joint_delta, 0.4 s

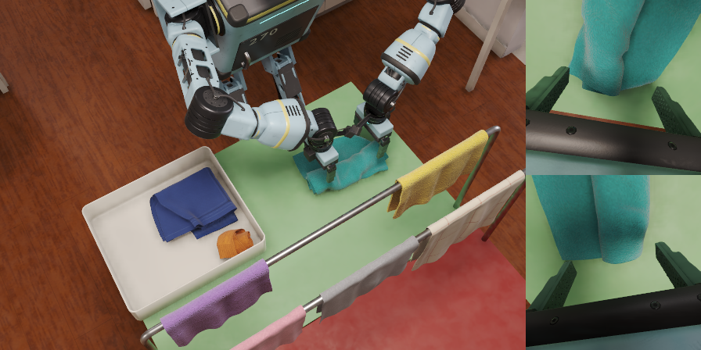R joints 124 21 -121 102 98 -60 -14, 460 -84 880, -1 3 -100, 100 -1 -1, 101. L joints 125 21 -122 101 98 -58 -16, 468 84 877, 0 -5 -100, -100 0 0, 105. Torso joints 443. Base. Camera 1149 -612 2372, -44 22 -87, 51 86 -4

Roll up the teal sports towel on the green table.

R438467490420485547468500 L437488488427483549456500 B500500500
